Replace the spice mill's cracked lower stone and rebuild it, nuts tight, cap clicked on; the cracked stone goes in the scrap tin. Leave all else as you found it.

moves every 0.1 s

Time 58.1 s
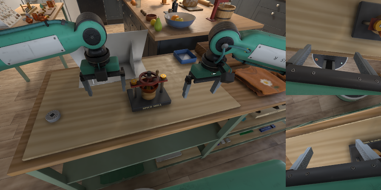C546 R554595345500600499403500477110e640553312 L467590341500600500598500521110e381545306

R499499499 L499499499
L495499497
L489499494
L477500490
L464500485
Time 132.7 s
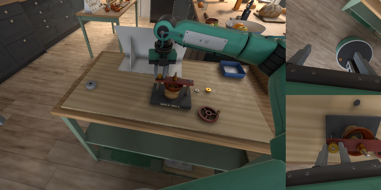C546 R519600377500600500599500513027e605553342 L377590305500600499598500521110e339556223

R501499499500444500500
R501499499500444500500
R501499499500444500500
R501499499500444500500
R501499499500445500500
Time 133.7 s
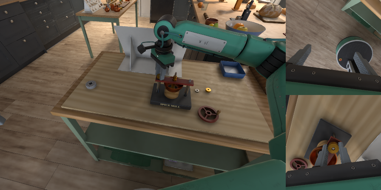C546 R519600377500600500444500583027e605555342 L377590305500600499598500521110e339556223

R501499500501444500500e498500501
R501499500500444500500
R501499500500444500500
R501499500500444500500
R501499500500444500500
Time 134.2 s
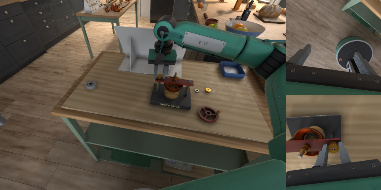C546 R519600377500600500400500505027e605557342 L377591305500600499598500521110e339556224

R501499500500445500500e500499500
R501499500500446500500
R501499500500456500500
R501499500500468500500
R501499499500482500500
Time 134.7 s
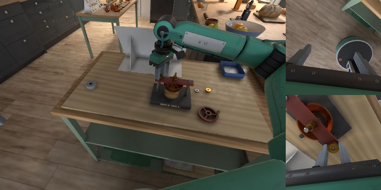C546 R519600377500600500434500425027e604557342 L377590305500600499598500521110e339556224

hold
hold
hold
R501499500500512500517
R501499500500525500500
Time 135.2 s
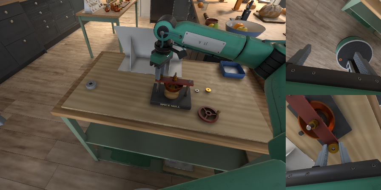C546 R519600377500600500437500422037e604557342 L377590305500600499598500521110e339556223

R501499499500539500500
R500499499500549500500
R501500499500554500500e500498500
R501500499500556500500
R501499499501556500500
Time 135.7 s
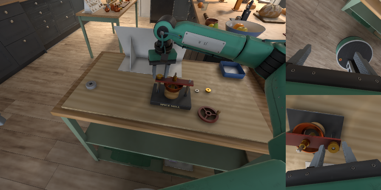C546 R519600377500600500400500498044e604556342 L377591305500600499598500521110e339556223

R500499499501556500500
R501499499500556501500e499496500
R501499499500555501500
R501498499500555500500
R501499499500556500500
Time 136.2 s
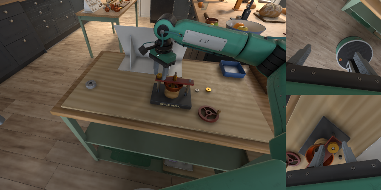C546 R519599377500600500445500584044e604554342 L377590305500600499598500521110e339556224

R501500499500556500500
R501500499500556500500
R501499499500556500500
R501499499501555500500e500497500
R501499499501556500500
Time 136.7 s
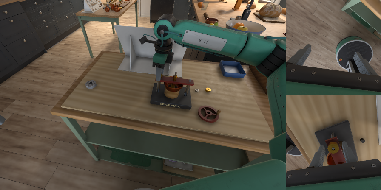C546 R519599377500600500534500594044e605554342 L377590305500600499598500521110e339556224

R501499499500556501500
R501500499500556501500
R501499500500556500500e499495500
R501499500500555500500
R501498499500555500500
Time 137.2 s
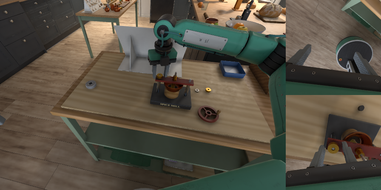C546 R519599377500600500599500511044e605552342 L377590305500600499598500521110e339556224

R501499498500556500500
R501500499500556500500
R501500500500556500500
R501499499500554500500
R500499499500545500500e500497500
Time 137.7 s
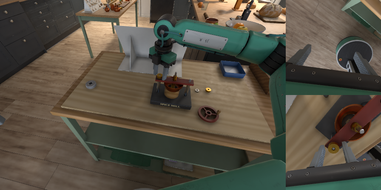C546 R519599377500600500562500422044e605552342 L377590305500600499598500521110e339556224

R501499499500530500460
R501499499500506500460
R501499499500483500460
R500499499500463500500
R500499499500450500500
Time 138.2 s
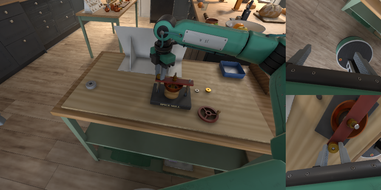C546 R519600377500600500563500422026e605552342 L377590305500600499598500521110e339556223

R501499499500445500500
R501499499500444500500e500500500
R501499499500444500500
R501499499500444500500
R501499499500444500500
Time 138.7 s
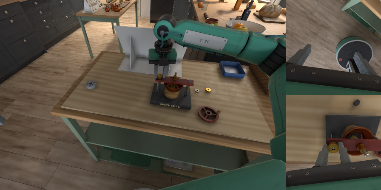C546 R519600377500600500599500513026e605553342 L377590305500600499598500521110e339556223

R501499499500444500500
R501499499500445500500
R501499499500445500500e498500501
R501499499500444500500
R501499499500444500500
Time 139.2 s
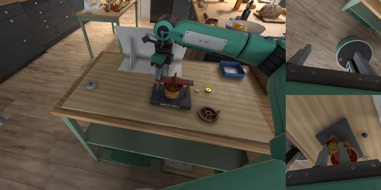C546 R519600377500600500541500591026e605554342 L377590305500600499598500521110e339556223

R501499499500444500500
R501499499500444500500
R501499499500444500500
R501499499500444500500e498501501
R501499499500444500500
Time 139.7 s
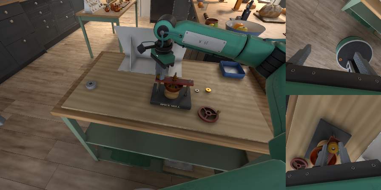C546 R519600377500600500444500583026e605555342 L377590305500600499598500521110e339556223

R501499499500444500500
R501499499500444500500
R501499500500444500500e498500501
R501499500500444500500
R501499499500444500500
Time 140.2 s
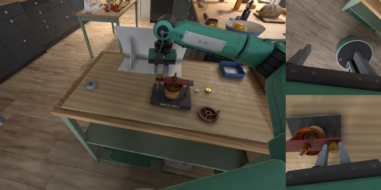C546 R519600377500600500400500495025e604556342 L377590305500600499598500521110e339556224

R501499499500445500500
R501499499500446500500
R501499499500456500500
R501499499500468500500
R501499499500482500500e500499500
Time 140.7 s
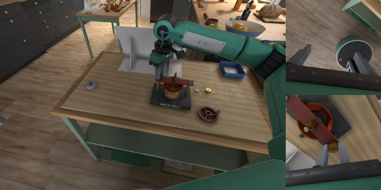C546 R519599377500600500434500425025e604557342 L377590305500600499598500521110e339556223

hold
hold
hold
R501499499500511500519
R501499499500525500500
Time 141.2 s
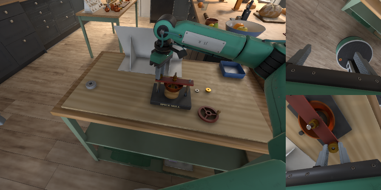C546 R519599377500600500437500422027e604557342 L377590305500600499598500521110e339556223

R501499499500539500500
R501500499500549500500
R501500499500554500500e500498500
R501499499500556501500
R501499499501556501500
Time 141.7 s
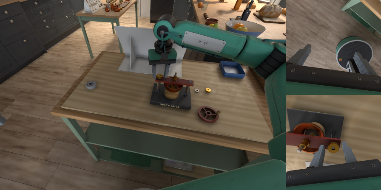C546 R519600377500600500400500498044e605556342 L377591305500600499598500521110e339556223

R501500499500556500500
R501499500500555500500e497495501
R501499500500555500500
R501498499500556500500
R501499498500556500500
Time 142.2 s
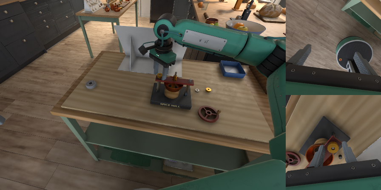C546 R519599377500600500446500584044e605554342 L377590305500600499598500521110e339556224

R501500499500556501500
R501500499500556501500
R501499499500555500500
R501499499500555500500e497494501
R501499499500556500500
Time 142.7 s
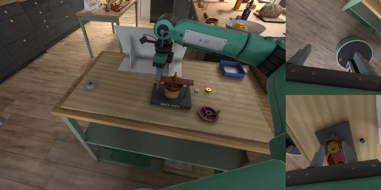C546 R519599377500600500542500591044e605553342 L377590305500600499598500521110e339556224

R501499499501556500500
R501499499500556500500
R501499500500556500500
R500499500500556500500
R500499499500555500500
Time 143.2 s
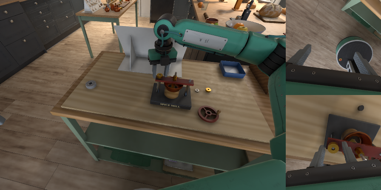C546 R519599377500600500598500521044e605553342 L377590305500600499598500521110e339556224

R501499499500555500500e499495500
R501499499500556500500
R501499499500556500500
R501500499500554500500
R501500499500544500500
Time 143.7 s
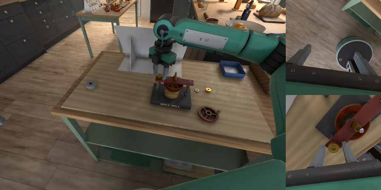C546 R519599377500600500569500428044e605551342 L377590305500600499598500521110e339556224

R501499499500530500460
R501499499500506500460
R501499499500483500460
R501499499500463500473
R501499499500450500500e498500501
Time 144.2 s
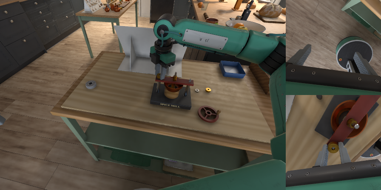C546 R519599377500600500563500423027e605551342 L377590305500600499598500521110e339556224

R501499499500445500500
R501499499500445500500
R501499499500444500500
R501499499500444500500
R501499499500444500500
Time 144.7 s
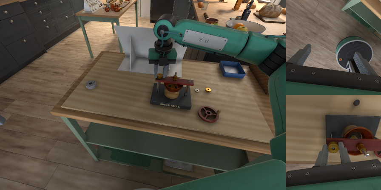C546 R519599377500600500599500513027e605553342 L377590305500600499598500521110e339556223

R501499499500444500500e498500501
R501499499500444500500
R501499499500445500500
R501499499500444500500
R501499499500444500500
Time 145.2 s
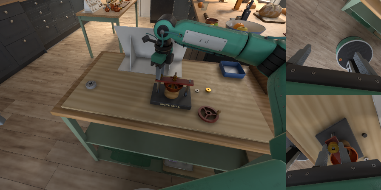C546 R519599377500600500550500586027e605554342 L377590305500600499598500521110e339556223

R501499499500444500500
R501499499500445500500e498501501
R501499499500444500500
R501499499500444500500
R501499499500444500500
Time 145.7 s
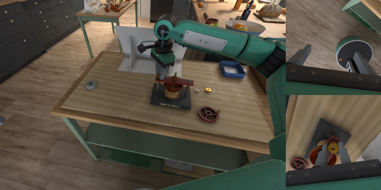C546 R519599377500600500444500583027e605555342 L377590305500600499598500521110e339556223

R501499499500444500500e498500501
R501499499500444500500
R501499499500445500500
R501499499500445500500
R501499499500444500500
